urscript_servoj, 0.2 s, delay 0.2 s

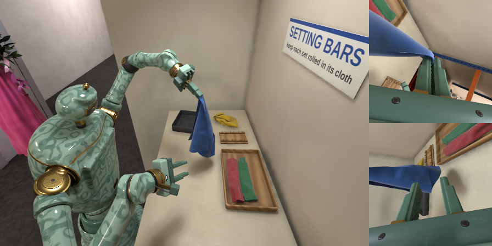R joints 77 56 -36 119 103 -69 -91, 560 -164 275, 60 69 -40, 12 -57 -81, 30. L joints 164 25 -127 81 -50 46 67, 619 71 450, 64 -55 -53, 29 -47 83, 2. Torso joints 227. Base. Camera 614 -609 786, -7 82 -57, 100 5 -5
servoj([1.3427, 0.9729, -0.6211, 2.0788, 1.7914, -1.2092, -1.5844]) # right
rq_move(185) # right
servoj([2.8623, 0.4446, -2.2197, 1.4094, -0.8654, 0.8077, 1.1733]) # left
rq_move(251) # left
set_torso([0.227])
set_base([0.000, 0.000, 0.0000])

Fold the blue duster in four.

servoj([1.3260, 0.9270, -0.6291, 1.9701, 1.9939, -1.1951, -1.5698]) # right
servoj([2.7595, 0.5202, -2.0672, 1.3722, -0.8878, 0.9234, 0.9839]) # left
rq_move(250) # left
set_base([0.000, 0.000, 0.0001])
